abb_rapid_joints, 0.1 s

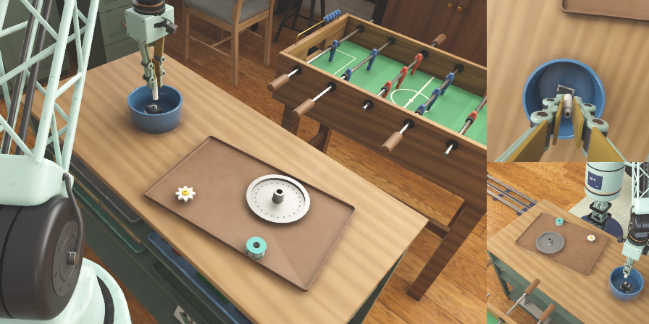R joints -42 54 87 0 39 124, 685 588 161, 0 0 -100, -99 -14 0, 15. Torso joints 227. Camera -12 -365 932, 57 45 -69, 68 -73 8
MoveAbsJ [-41.8,54.1,87.4,0.2,38.5,123.6], vmax, fine, tool0;
g_MoveTo 15.2;
Set_torso [226.6];

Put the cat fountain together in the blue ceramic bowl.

MoveAbsJ [-42.0,55.2,86.0,0.2,38.9,123.8], vmax, fine, tool0;
g_MoveTo 0.0;
